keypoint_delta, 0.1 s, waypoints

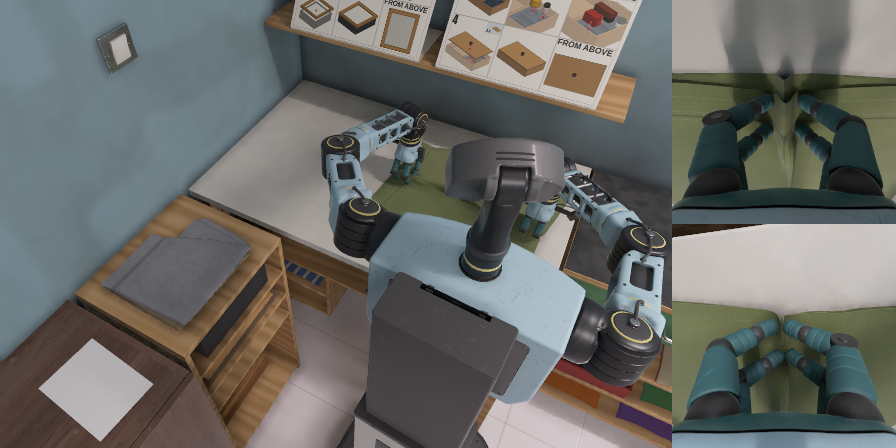R 524 1060 893, 0 100 0, -57 0 -82, 4, tips 19 -13 128, 19 6 125, -19 8 126, -19 -7 126. L 199 1057 1122, 1 100 1, 57 -1 82, 23, tips 18 21 130, 19 -18 130, -19 -20 130, -19 21 130. Base. Camera 1072, -1 75 66, 100 2 0

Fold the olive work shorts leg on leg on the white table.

R500505500505499507495499494t500498503i500507504m500504503r500494504 L501504501509500513487499483t500506501i500487501m500491501r500507501
